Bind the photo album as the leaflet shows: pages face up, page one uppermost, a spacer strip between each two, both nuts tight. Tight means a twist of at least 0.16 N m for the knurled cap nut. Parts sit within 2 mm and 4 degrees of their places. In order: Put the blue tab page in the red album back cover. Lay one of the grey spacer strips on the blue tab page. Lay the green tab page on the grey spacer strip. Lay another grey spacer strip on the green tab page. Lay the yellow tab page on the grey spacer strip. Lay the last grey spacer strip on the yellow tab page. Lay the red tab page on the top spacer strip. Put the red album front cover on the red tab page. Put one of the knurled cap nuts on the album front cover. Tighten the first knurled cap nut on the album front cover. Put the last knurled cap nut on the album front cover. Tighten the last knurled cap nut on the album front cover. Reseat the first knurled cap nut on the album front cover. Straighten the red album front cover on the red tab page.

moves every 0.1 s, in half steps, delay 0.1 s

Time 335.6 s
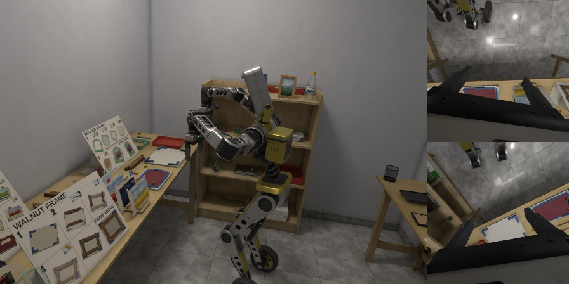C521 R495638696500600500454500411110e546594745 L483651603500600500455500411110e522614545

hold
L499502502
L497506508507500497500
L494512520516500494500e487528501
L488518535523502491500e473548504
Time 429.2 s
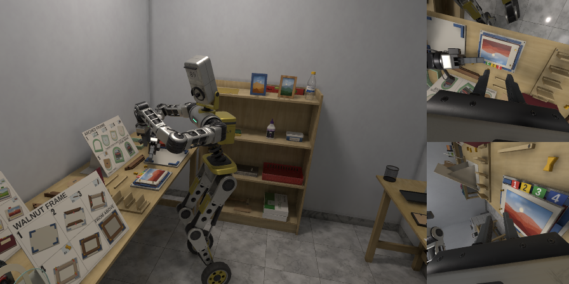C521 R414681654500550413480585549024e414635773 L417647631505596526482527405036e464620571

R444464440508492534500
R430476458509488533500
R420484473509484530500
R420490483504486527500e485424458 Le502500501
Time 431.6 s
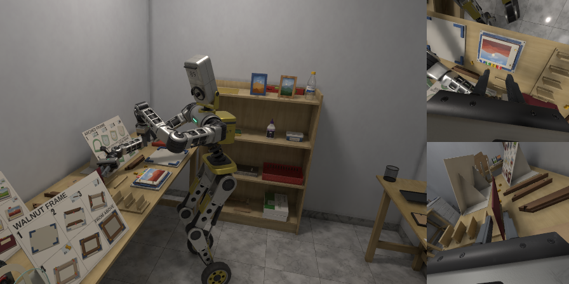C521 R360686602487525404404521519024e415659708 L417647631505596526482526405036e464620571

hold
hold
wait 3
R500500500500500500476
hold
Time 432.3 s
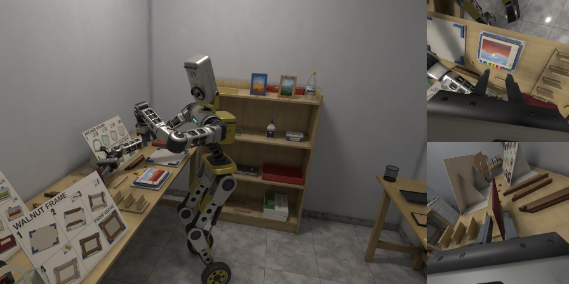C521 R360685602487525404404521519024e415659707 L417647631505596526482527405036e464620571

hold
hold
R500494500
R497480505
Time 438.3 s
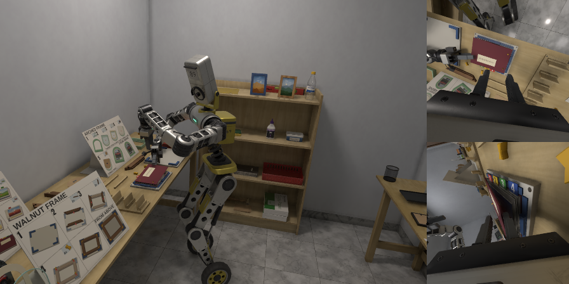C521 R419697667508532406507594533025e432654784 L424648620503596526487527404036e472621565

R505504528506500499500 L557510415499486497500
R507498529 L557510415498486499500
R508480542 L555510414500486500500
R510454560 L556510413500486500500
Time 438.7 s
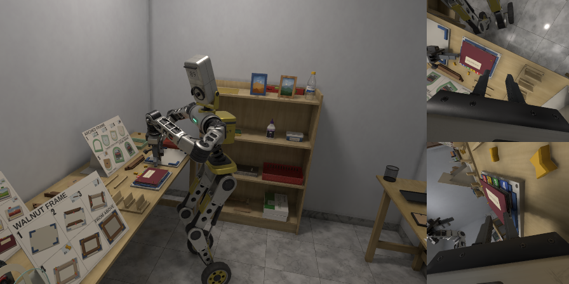C521 R420697674508536407508593537025e433648788 L436650601500596527498527404036e493623556

R497450573504502501500 L558510414498486499500
R475464577511504502500 L557510415498486499500
R452482579514508504500 L553512418500488500500
R435498582517512504500 L551510421500488500500
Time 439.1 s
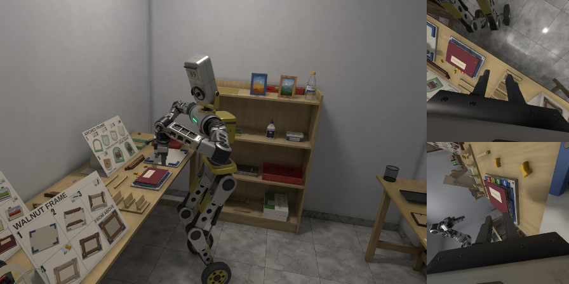C521 R417688690505541409507591542025e441634798 L449653582497596527508527404036e515623553

R429506585519514503500 L541508436498490499500
R426506585521514505500 L526504457498492499500
R428508586520512506500 L513502477
R428508586520512506500 L506502492
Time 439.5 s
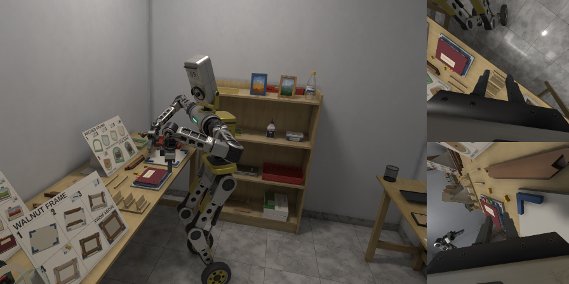C521 R401689709494554416509584554025e446623801 L457654570495596526515527405036e528622555

R431506589521514505500e514486507
R436506592521516505500
R441506595523516506500
R445508596524514507500
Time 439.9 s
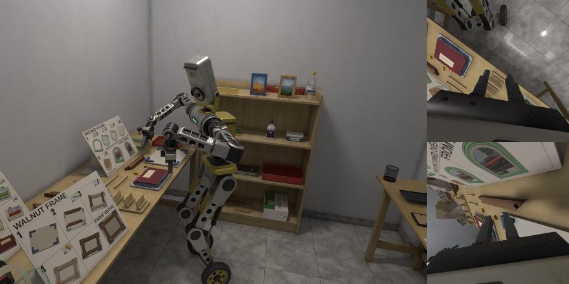C521 R388690727485565426512576564025e449619802 L457654569496596526515526405036e529622555

R450508599524516507500
R455506602525516505500
R460506606525516505500
R464506608527518506500
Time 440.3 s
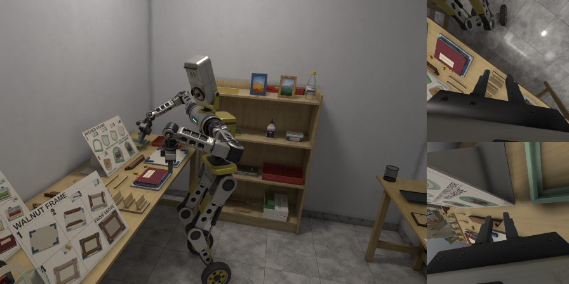C521 R376691752472578444518562577025e451615803 L457654569496596526515526405036e529622555

R467506610527518506500
R469504611527518506500
R469504611527518506500
R470504612529518507500
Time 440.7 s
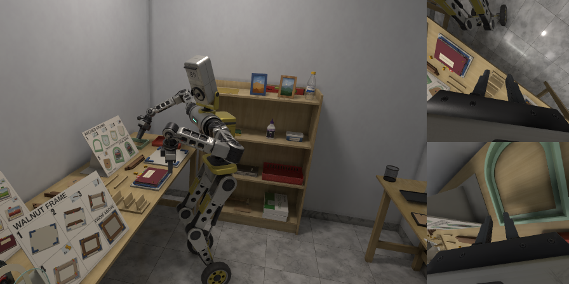C521 R368692777462586465527546585025e453612803 L457654569496596526515526405036e529622555

R471504611528518509500
R473504612526518508500
R472504614527518506500
R472502614528518505500
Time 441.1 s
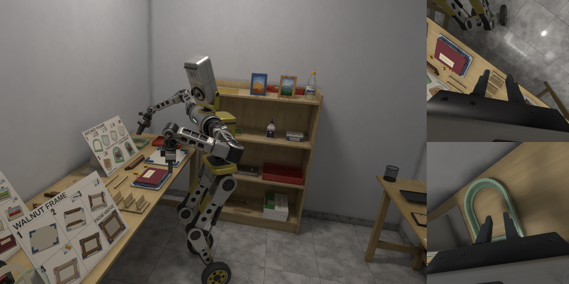C521 R363693799455588486535532588025e452612802 L457654569496596526515526405036e529622555

R471502611527518506500
R471502611529518507500
R473502612529518507500
R472502614527518506500
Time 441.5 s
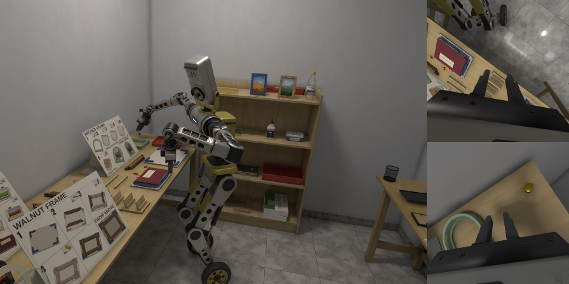C521 R356694827450586514547513587025e448618802 L457654569496596526515526405036e529622555

R474508603524516507500
R479518585522514507500
R486530553515510503500
R494538520
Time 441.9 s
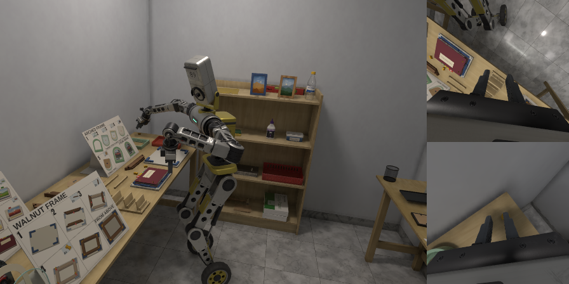C521 R351696848450580534557501582025e441631799 L457654569496596526515526405036e529622555

R496530502
R498512499502500501500
R498502499
hold
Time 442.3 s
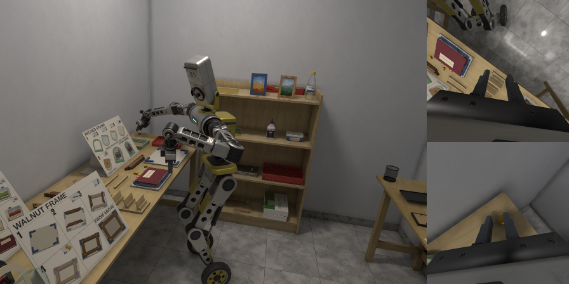C521 R350701849450579535558500582025e438637796 L457654569496596526515526405036e529622555

hold
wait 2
R502504501500500500521
R501506506
R503512509
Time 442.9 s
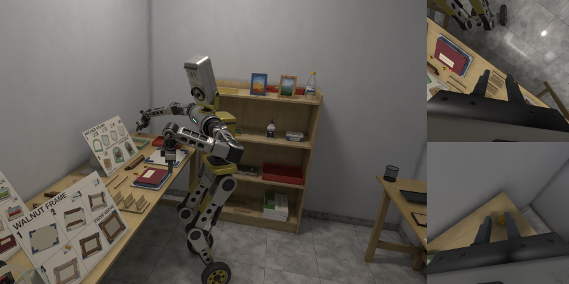C521 R351702849450579536558500582043e438637796 L457654569496596526515526405036e529622555

R503518509
R503526507
R501526503
R500520500
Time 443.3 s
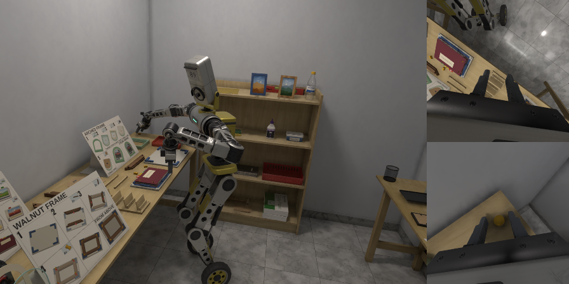C521 R351706851450579535558500582046e436640794 L457654569496596526515526405036e529622555

R500512500
R500506500
hold
hold
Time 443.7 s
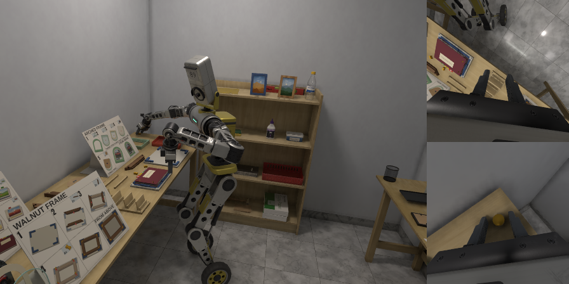C521 R351709851450579536558500582046e435643792 L457654569496596526515526405036e529622555

R500500500499500502460
R500500500499500502460
R500500500500500500468
hold
R500496500
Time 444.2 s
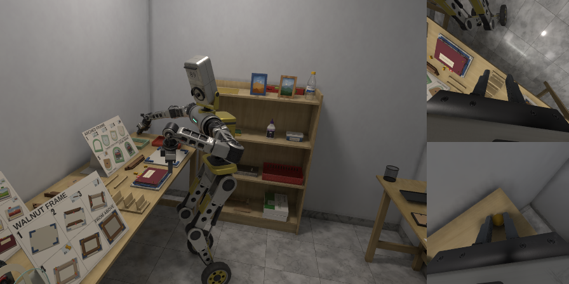C521 R351709851449579535558500582024e435643792 L457654569496596526515526405036e529622555

R500478500
R501458498
R506442484500494500500
R509440465500486500500
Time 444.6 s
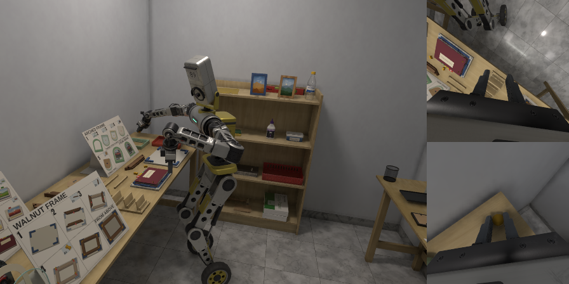C521 R351702850449579535557500582024e437639795 L457654569496596526515526405036e529622555

R514458440500476500500
R520480417500466500500
R525492406498462499500e535424512
R526492404498462499500e532440507
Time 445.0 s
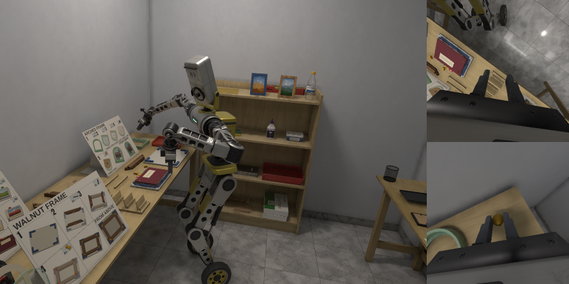C521 R355694836443578525539499592024e446621801 L457654569496596526515526405036e529622555

R525492406498464499500e528454505
R526492404498464499500
R524492403499462502500
R525492406500462500500
